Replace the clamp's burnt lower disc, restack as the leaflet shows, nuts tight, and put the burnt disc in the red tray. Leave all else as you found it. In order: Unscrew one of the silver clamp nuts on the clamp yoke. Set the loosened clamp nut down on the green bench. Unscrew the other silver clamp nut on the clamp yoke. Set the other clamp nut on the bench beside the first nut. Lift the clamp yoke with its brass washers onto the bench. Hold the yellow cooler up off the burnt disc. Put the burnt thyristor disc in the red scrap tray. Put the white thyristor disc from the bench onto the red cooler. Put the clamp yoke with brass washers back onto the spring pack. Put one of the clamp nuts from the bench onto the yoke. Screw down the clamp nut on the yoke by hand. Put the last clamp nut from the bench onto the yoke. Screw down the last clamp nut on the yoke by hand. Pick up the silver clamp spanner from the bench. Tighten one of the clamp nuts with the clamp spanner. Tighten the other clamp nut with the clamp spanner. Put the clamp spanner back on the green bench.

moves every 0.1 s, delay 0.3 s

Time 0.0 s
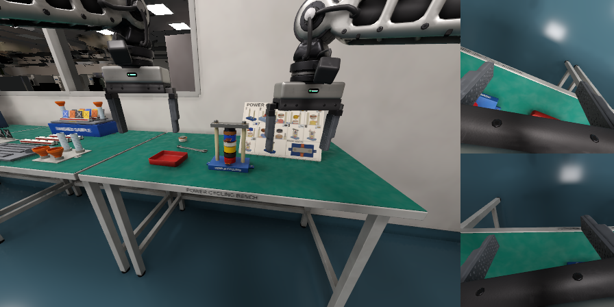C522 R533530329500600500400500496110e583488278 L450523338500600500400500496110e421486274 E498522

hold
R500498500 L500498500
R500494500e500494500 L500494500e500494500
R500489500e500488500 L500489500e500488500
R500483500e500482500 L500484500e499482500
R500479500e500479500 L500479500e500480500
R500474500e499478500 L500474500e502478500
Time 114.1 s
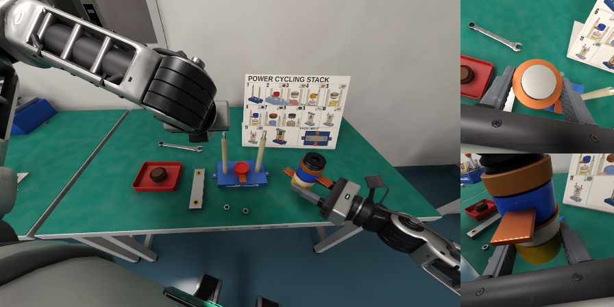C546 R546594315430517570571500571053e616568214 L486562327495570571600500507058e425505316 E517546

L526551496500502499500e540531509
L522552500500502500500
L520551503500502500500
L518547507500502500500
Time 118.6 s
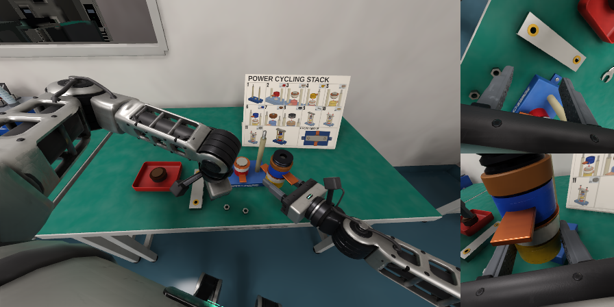C546 R524595319446517582584500555053e609575232 L480599313482596522445471579062e418539318 E517546

R478499516500514500500 L483497511494457488500
R486499520500517501500 L486497509495465491500
R493499523501517501500 L491498506497476494500
R497499522501514500500
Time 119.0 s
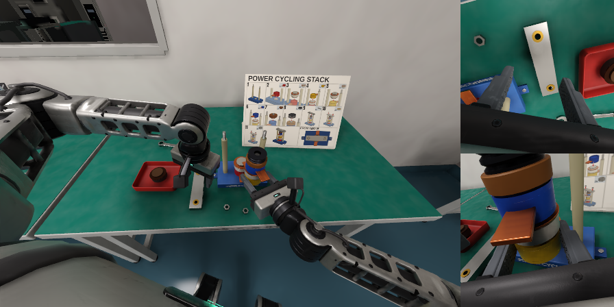C546 R511595323461517591592500539053e594586242 L471598318494600505403492523062e402539309 E517546

R499498522501510500500
R500500522 L500500500500500500500
R499500521 L500500500
R499501519
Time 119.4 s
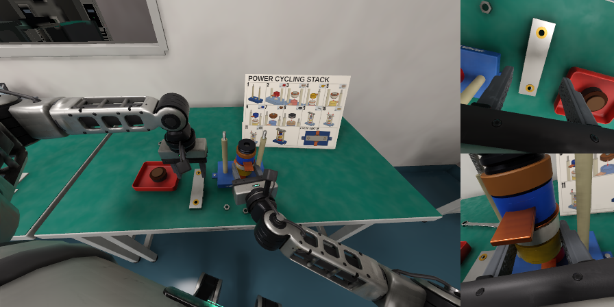C546 R508595333483517597598501517053e580592248 L468597320500600500400500495062e398539305 E517546

R499503513
R500506507
R500506502
R500506499
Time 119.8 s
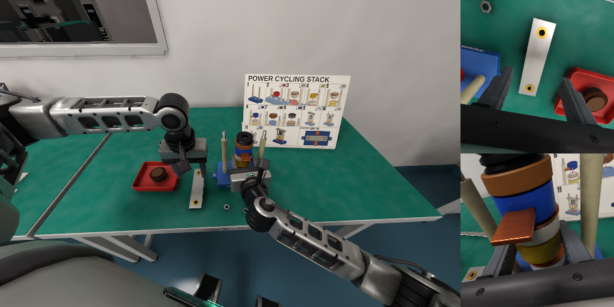C546 R507597342485517597599501515053e577591252 L468597320500600500400500495062e398539305 E517546

R500504499
R500503499
R500502499
hold
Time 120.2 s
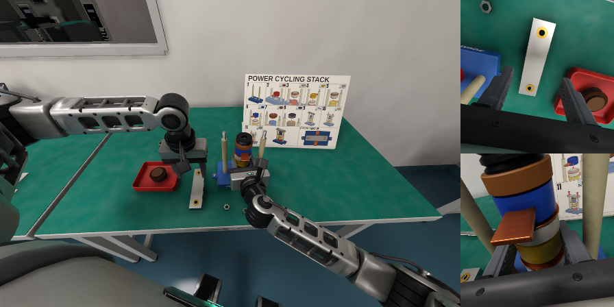C546 R507600343485517597599501515053e577591251 L468597320500600500400500495062e398539305 E517546

hold
R500501500500500500515 L500512499
L500524499e501505500
L500529500
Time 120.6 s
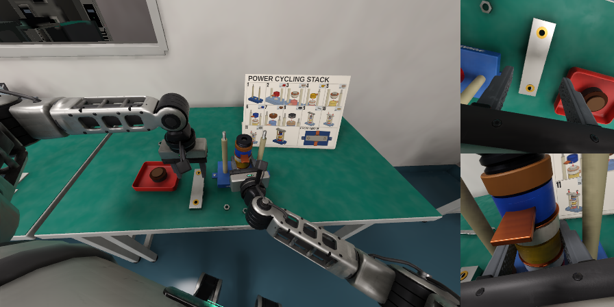C546 R507601343485517597599501515053e577592251 L468597320500600500400500495062e398539305 E517546

R500502499 L500527501
L500517500
R500501498
R502500489
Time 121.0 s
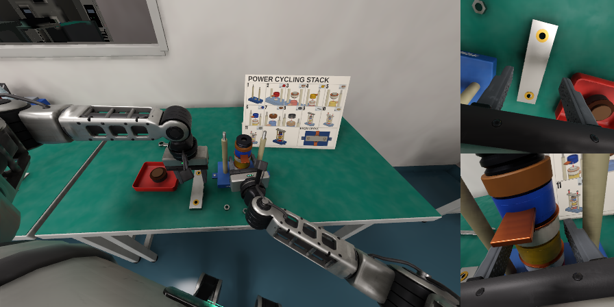C546 R507601343485517597599501515068e577592251 L468607320500600500400500495062e399543306 E517546

R503499479
R505499469
R506498463
R510496464502499500500
